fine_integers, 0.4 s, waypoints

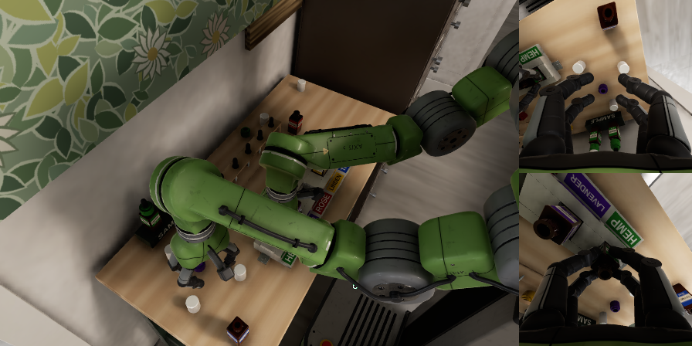R 377 149 60, 0 1 -100, -70 71 0, 9, tips 19 -13 145, 18 12 145, -18 13 146, -18 -13 146. L 427 329 140, 0 0 -100, 38 93 0, 34, tips 18 25 146, 18 -25 146, -18 -25 146, -18 25 146. Base. Camera 208 511 763, 32 -53 -78, -84 -54 2
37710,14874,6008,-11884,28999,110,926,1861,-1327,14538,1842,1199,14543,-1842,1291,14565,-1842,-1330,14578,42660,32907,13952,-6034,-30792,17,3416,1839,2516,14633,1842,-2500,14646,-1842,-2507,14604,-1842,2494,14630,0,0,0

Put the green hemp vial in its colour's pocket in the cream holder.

37705,14775,6337,-11886,29003,104,1967,1863,-2021,14545,1842,1990,14552,-1842,2077,14581,-1842,-2039,14590,42665,32920,13946,-6033,-30790,4,3441,1836,2596,14630,1842,-2557,14640,-1842,-2476,14597,-1842,2502,14625,2,-2,0
